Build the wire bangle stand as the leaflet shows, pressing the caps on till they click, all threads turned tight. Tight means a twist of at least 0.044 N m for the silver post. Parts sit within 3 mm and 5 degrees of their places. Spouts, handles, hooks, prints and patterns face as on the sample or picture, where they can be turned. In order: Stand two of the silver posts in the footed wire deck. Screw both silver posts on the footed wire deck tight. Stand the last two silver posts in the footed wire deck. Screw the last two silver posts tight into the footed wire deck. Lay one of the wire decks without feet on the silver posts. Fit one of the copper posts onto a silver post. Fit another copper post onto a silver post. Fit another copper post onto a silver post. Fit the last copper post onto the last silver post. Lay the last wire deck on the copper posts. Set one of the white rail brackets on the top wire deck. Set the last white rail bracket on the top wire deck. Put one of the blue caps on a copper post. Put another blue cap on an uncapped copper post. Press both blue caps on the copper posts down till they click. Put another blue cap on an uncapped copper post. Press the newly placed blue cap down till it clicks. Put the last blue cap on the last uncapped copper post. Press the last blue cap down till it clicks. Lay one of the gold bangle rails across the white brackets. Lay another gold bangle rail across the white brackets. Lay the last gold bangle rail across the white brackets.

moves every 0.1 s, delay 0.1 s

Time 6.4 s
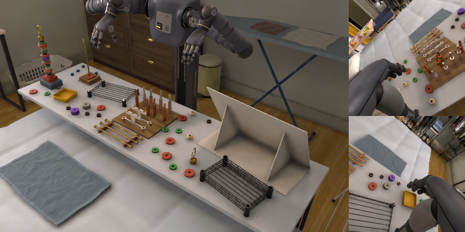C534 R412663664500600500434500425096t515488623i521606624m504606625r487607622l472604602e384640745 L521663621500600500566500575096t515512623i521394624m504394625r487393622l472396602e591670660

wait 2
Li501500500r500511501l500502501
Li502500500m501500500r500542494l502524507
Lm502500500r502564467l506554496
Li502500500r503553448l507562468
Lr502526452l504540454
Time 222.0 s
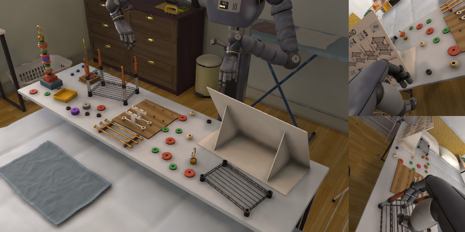C534 R436672682499600498568499427026t515526625i524567626m506567625r490540566l478539559e454614766 L561694615500600500534500594028t515475624i524432625m506432625r490460566l479461560e646673636

R482499528501483500500
R483499526501484500500
R485498523501485500500
R489498517501489500500
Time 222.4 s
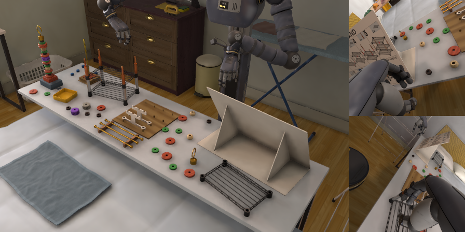C534 R429671693500600499584499445026t515526625i524567626m506567625r490540566l478539559e454616765 L561694615500600500534500594028t515475624i524432625m506432625r490460566l479461560e646673636

R493499511501493500500
R497499505
hold
R500500500
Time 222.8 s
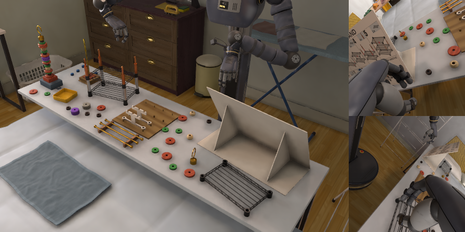C534 R426671697500600499588499453026t515526625i524567626m506567625r490540566l478539559e453617764 L561694615500600500534500594028t515475624i524432625m506432625r490460566l479461560e646673636

hold
hold
B502500504
B506500512
B511500521
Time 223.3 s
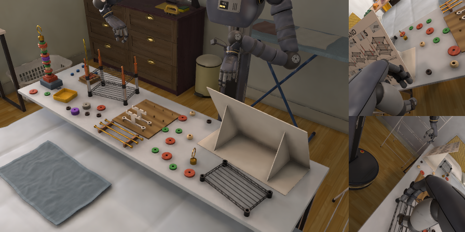C534 R426671696500600499589500453026t515526625i524567626m506567625r490540566l478539559e452617761 L561694614500600500533500594028t515475624i524432625m506432625r490460566l479461560e646673636

R500500497 B515500530
B519501538
L501501498 B522501546
R501500499 B526501552
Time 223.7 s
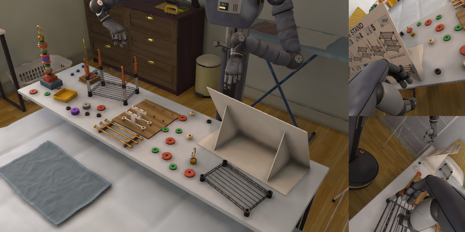C534 R426671678500600500592500461026t515526625i524567626m506567625r490540566l478539559e447617747 L567694607500600500526500597028t515475624i524432625m506432625r490460566l479461560e650673636

R501500499 B530502558
L501500500 B533502565
B535502569
R501500498 B537503573
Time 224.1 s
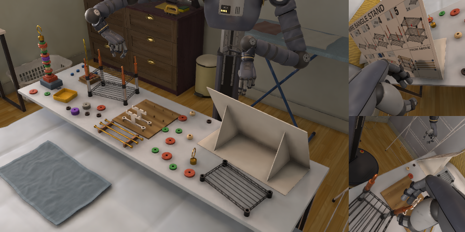C534 R431671634500600500598500479026t515526625i524567626m506567625r490540566l478539559e439618700 L584694593500600500506500600028t515475624i524432625m506432625r490460566l479461560e661673637

B539503578
R502499499500499501500 B541503581
B542503581
B543504584
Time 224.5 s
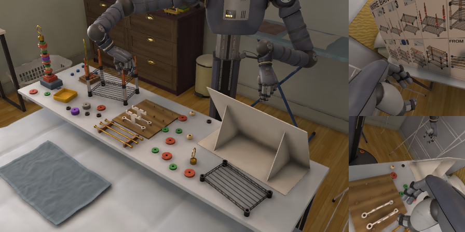C534 R449671585500600500600500503026t515526625i524567626m506567625r490540566l478539559e441618649 L607694580500600500483500599028t515475624i524432625m506432625r490460566l479461560e672673642

B542504584
B542504582
B541503579
B540503578
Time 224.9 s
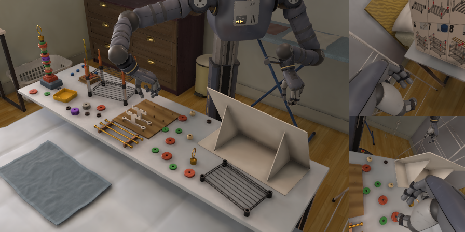C534 R481671538500600500596500528026t515526625i524567626m506567625r490540566l478539559e456618599 L635694573500600500459500591028t515475624i524432625m506432625r490460566l479461560e682673648

B538503576
B536503572
R500499501 B534503566
B531502560
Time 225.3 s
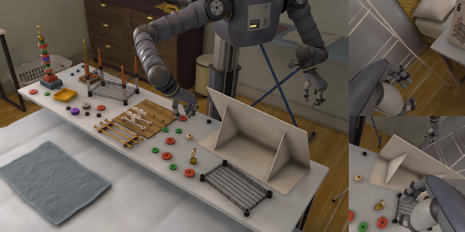C534 R518671504500600500587500549026t515526625i524567626m506567625r490540566l478539559e480618559 L660694572500600500440500580028t515475624i524432625m506432625r490460566l479461560e689673657

B528502553
B524502546
R498500502 B520502540
B516501531
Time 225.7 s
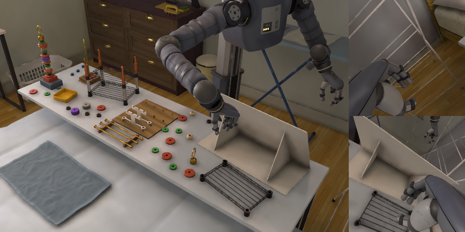C534 R547671485500600500579500562026t515526625i524567626m506567625r490540566l478539559e500618536 L678694575500600500428500569028t515475624i524432625m506432625r490460566l479461560e693673662

B512501524
L499499500 B508501517
R498499501500501500500
hold
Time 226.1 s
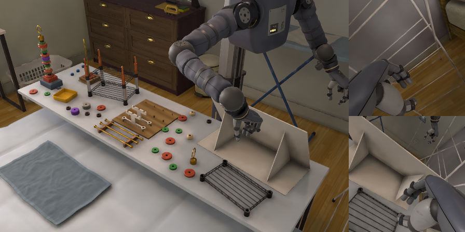C534 R560671480500600500575500566026t515526625i524567626m506567625r490540566l478539559e507618529 L685694577500600500424500565028t515475624i524432625m506432625r490460566l479461560e694673664

hold
hold
L500500500
hold
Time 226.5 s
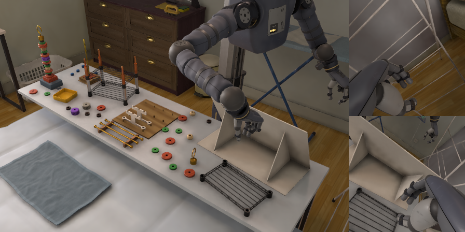C534 R559671480500600500575500566026t515526625i524567626m506567625r490540566l478539559e507617529 L684694577500600500424500565028t515475624i524432625m506432625r490460566l479461560e694673664

hold
R499500500
hold
hold
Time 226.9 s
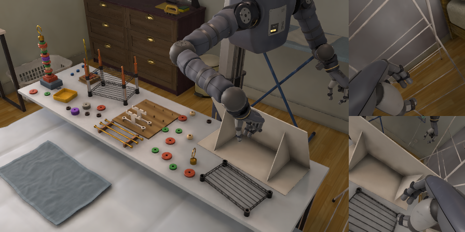C534 R559671480500600500575500566026t515526625i524567626m506567625r490540566l478539559e507617529 L684694577500600500424500565028t515475624i524432625m506432625r490460566l479461560e694673664

hold
R500504500t500495500i500506500m500506500 B500500500
R499510501t500486500i500514500m500514500
R498520501t500478500i500522500m500522500
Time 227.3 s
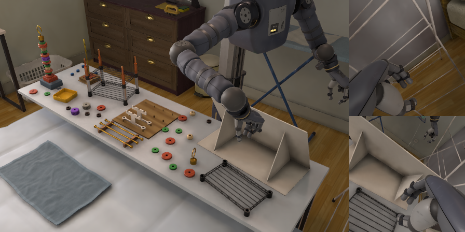C534 R559672480500600500575500566031t515524625i524570626m506570625r490540566l478539559e507618529 L684694577500600500424500565028t515475624i524432625m506432625r490460566l479461560e694673664

R497529501t500479500i500520500m500520500
R497538501500501500500
R497545501
R497548501
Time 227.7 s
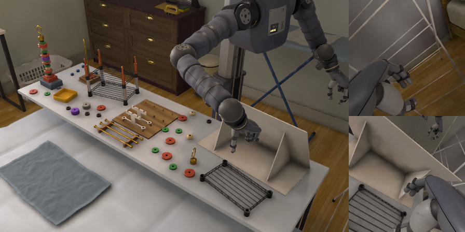C534 R558686480500600500576500565075t515501625i524592626m506592625r490540566l478539559e508624529 L684694577500600500424500565028t515475624i524432625m506432625r490460566l479461560e694673664

R497549501
R498548501
R499547500500501500500
R500541500
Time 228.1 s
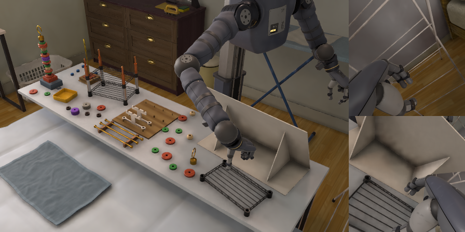C534 R557704480500600500576500565077t515500625i524593626m506592625r490540566l478539559e512632529 L684694577500600500424500565028t515475624i524432625m506432625r490460566l479461560e694673664

R500534500
R500523500
R500513501
R500505501
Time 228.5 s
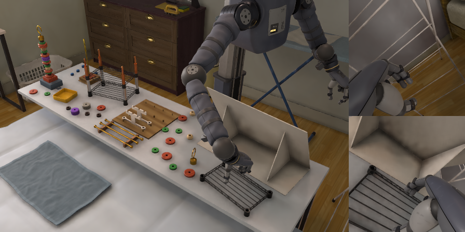C534 R557719480500600500576500565077t515500625i524593626m506593625r490540566l478539559e519642529 L684694577500600500424500565028t515475624i524432625m506432625r490460566l479461560e694673664

R500502500
hold
hold
R500503501
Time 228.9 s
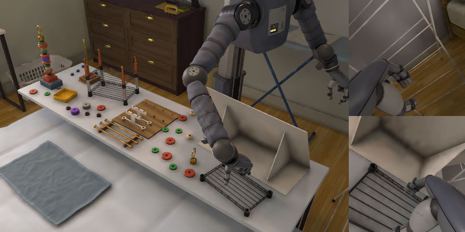C534 R557720480500600500576500565077t515500625i524593626m506593625r490540566l478539559e519642529 L684694577500600500424500565028t515475624i524432625m506432625r490460566l479461560e694673664

R500508501
R500515501500499499500
R501520500
R501521500
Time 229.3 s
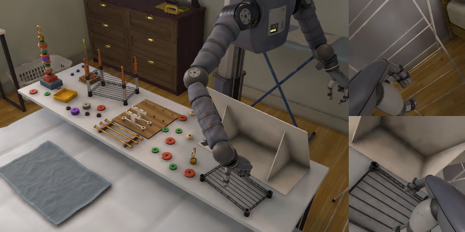C534 R557725481501600500576499565077t515500625i524593626m506593625r490540566l478539559e522645529 L684694577500600500424500565028t515475624i524432625m506432625r490460566l479461560e694673664

R501518500
R500513500
R499509500
Rt501501500m500499500
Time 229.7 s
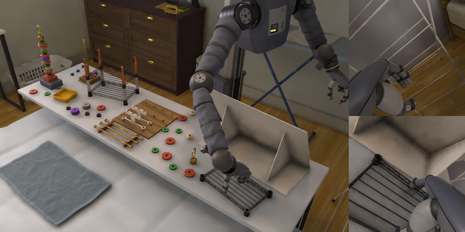C534 R557731480501600500576499565077t515500625i524593626m506592625r490540566l478539559e526648529 L684694577500600500424500565028t515475624i524432625m506432625r490460566l479461560e694673664

R500504501t501511501i499496500m500495500r500500498l501500499
Rt501520500i499491500m500491499r500500497l501500497
Rt501521500i499491500m500490499
Rt501521500i500492501m500489500r500500497
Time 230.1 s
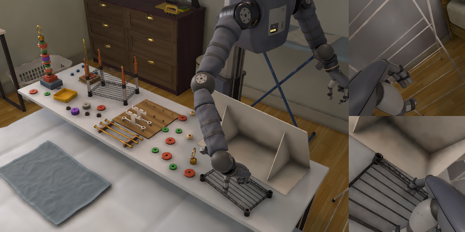C534 R557732480502600500576499565073t515503625i523591626m506590625r490540564l479539557e527649528 L684694577500600500424500565028t515475624i524432625m506432625r490460566l479461560e694673664

Rt501533497i499486500m500484498r500500497l501500498
R500502501t502534496i499484500m500483498l501501498
R500498500t502536495i499482499m499480497r500500497l500501498
R500491500l500500498e490491500
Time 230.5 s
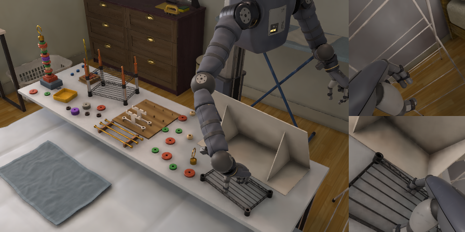C534 R557732481501600501576499565071t515505625i523591626m507590625r490540560l479540554e527649529 L684694577500600500424500565028t515475624i524432625m506432625r490460566l479461560e694673664

R500479500r500501497l500500498
R499468500
R500458500t501533496i499483500m500481497l500501498
R500451500t501530497i499484500m500484498r499501499
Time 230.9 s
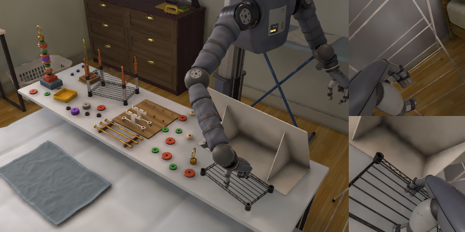C534 R557720480500600500576500565070t515505625i523590625m506590625r491541558l479540552e518641529 L684694577500600500424500565028t515475624i524432625m506432625r490460566l479461560e694673664

R500448500t501528498i499486500m500485498r499501499
R500450500500500500500t501526498m500486498l500501499
R500457501m500484498r500501499
R500464501t501528498
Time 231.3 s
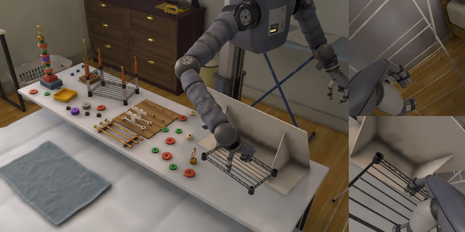C534 R557702480500600499576500565071t515504625i523591625m506590625r490541557l478541551e512632529 L684694577500600500424500565028t515475624i524432625m506432625r490460566l479461560e694673664

R500474500
R500484500
hold
R500498500t501530497i500485500m499483497r500501499
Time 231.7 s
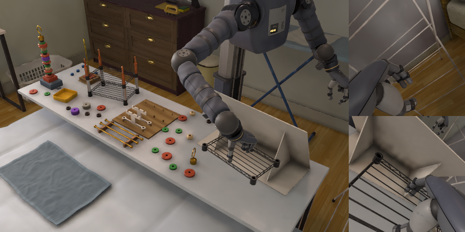C534 R557692481500600500576500565071t515504625i523590625m507590625r490542556l478541551e509626530 L684694577500600500424500565028t515475624i524432625m506432625r490460566l479461560e694673664

hold
hold
B498500500
B493500500
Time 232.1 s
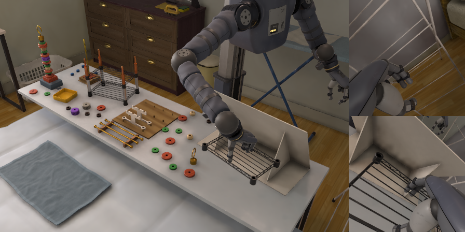C534 R557693481500600500576500565071t515504625i524590625m506590625r490543556l478541551e508626530 L684694577500600500424500565028t515475624i524432625m506432625r490460566l479461560e694673664

Rt501528498m500484498 B485500500
B477500500
B469500501
B461500501
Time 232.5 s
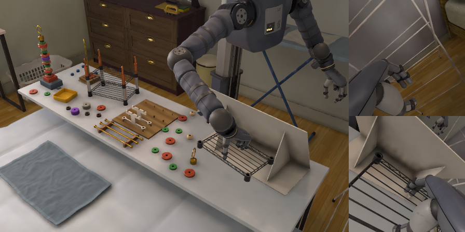C534 R552693486500600500576500565071t515504625i524590625m507590625r490543556l478541551e504626534 L680694582500600500424500565028t515475624i524432625m506432625r490460566l479461560e690673668

B454500501
Rt502529497 B448500500
B443500499
B439500499
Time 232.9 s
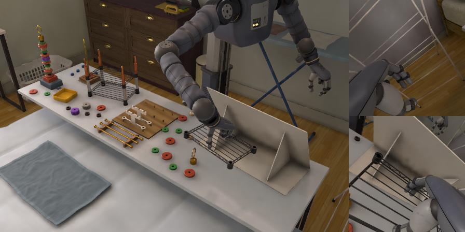C534 R539693502500600500576500565071t515504625i524590625m507590625r490543556l478541551e492626549 L667694597500600500424500565028t515475624i524432625m506432625r490460566l479461560e678673682

B435500498
Rt502527498i499486500 B431500498
Rt502525499i499487500m499486498 B429500497
Rt502522499i499488500m499487498 B428500497
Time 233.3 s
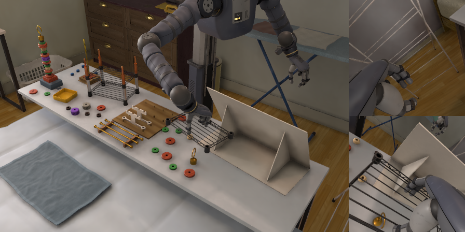C534 R520693524500600500576500565071t515504625i524590625m507590625r490543556l478541551e474626571 L648694619500600500425500566028t515475624i524432625m506432625r490460566l479461560e661673703

Ri499489500m499488498 B427500497
Rt501522499 B427500497
B429500497
Rt501521499 B432500497
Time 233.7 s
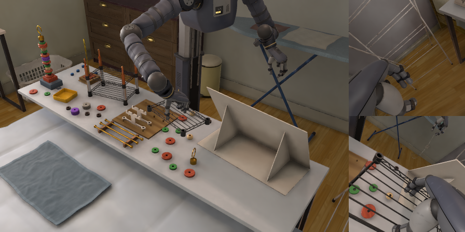C534 R496692552500600500577500564071t515504625i524591625m506590625r490543556l478541551e449626602 L626694645500600500425500566028t515475624i524432625m506432625r490460566l479461560e637673732

B436500498
B440500498
B444500498
Rt500520500i499490501m499489499 B450500498
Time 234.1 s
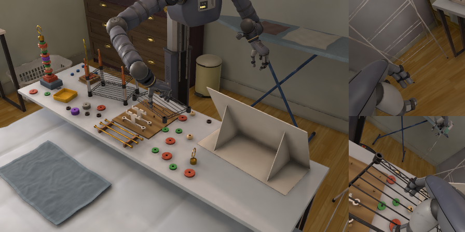C534 R479692572500600500577500563071t515504625i524590625m506590625r490543556l478541551e432626622 L609694665500600500426500567028t515475624i524432625m506432625r490460566l479461560e621673752

Rt500519500 B457500498
B464500499
Rt501526499i500487500m500486498 B471500499
Rt501534497i500483500m500483497 B478500499
